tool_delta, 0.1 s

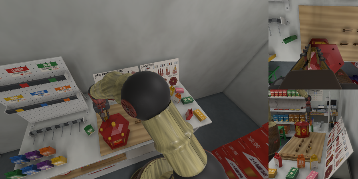R -198 744 398, 0 100 0, 93 0 36, 16. Camera 944, 0 75 66, 100 0 0

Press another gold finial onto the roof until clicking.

R499500500500500500510
